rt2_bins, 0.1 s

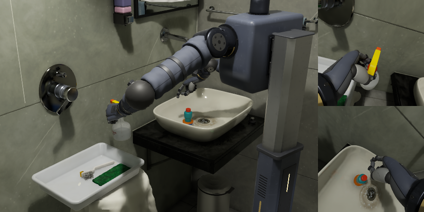R 513 -66 903, -3 5 -100, 97 24 -1, 0, tips 33 78 94, 29 110 121, 5 40 64, -10 38 58, -22 37 55. L 478 367 933, 47 -58 -66, -76 -65 3, 23, tips 15 -29 124, 20 -68 125, 5 -67 125, -12 -62 122, -27 -64 109. Base. Camera -912 1148 1622, 75 -54 -38, -58 -81 0

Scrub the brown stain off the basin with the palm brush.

0 129 128 127 125 127 130 255 128 128 128 128 128 128 128 128 128 128 128 128 128 128 128 128 144 126 124 123 146 233 128 128 128 128 128 128 128 128 128 128 128 128 128 128 128 128 128 128
